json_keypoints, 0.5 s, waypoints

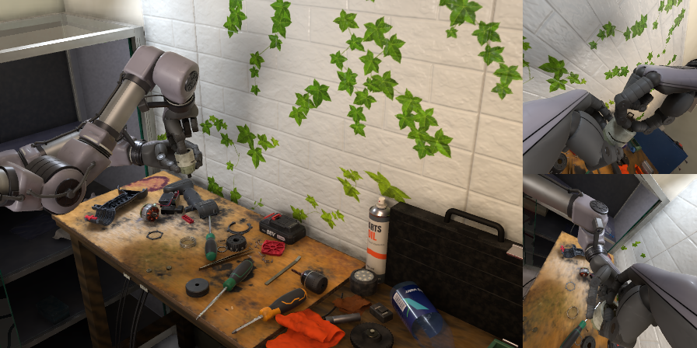R 672 -150 965, 4 -13 -99, 45 89 -10, 2, tips 16 33 109, 22 55 110, 5 45 62, -12 43 56, -28 40 50. L 682 -157 935, -22 -97 -13, -96 24 -11, 33, tips 15 -21 124, 23 -71 125, 5 -65 125, -12 -43 56, -28 -40 51. Base. Camera -29 -1119 1462, 64 64 -43, 70 -71 -3
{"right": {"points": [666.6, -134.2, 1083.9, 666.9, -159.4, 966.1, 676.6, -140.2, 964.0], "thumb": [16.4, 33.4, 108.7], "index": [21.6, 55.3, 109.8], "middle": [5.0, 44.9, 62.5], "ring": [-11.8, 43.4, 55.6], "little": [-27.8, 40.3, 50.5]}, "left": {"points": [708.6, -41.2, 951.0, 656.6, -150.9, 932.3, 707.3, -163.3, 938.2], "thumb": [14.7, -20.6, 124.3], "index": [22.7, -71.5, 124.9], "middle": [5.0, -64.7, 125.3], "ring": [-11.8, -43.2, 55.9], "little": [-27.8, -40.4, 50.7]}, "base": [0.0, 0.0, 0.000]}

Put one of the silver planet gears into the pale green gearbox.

{"right": {"points": [667.2, -134.3, 1083.0, 665.8, -161.2, 965.3, 677.8, -138.3, 962.8], "thumb": [16.3, 29.7, 108.4], "index": [21.6, 58.7, 109.6], "middle": [5.0, 44.9, 62.4], "ring": [-11.6, 43.5, 55.6], "little": [-27.6, 40.4, 50.4]}, "left": {"points": [709.6, -41.5, 952.0, 664.3, -152.9, 934.2, 701.4, -162.0, 938.5], "thumb": [22.0, -63.6, 106.3], "index": [20.8, -50.8, 118.8], "middle": [5.0, -45.3, 116.8], "ring": [-11.7, -43.3, 55.9], "little": [-27.6, -40.5, 50.6]}, "base": [0.0, -0.4, 0.000]}
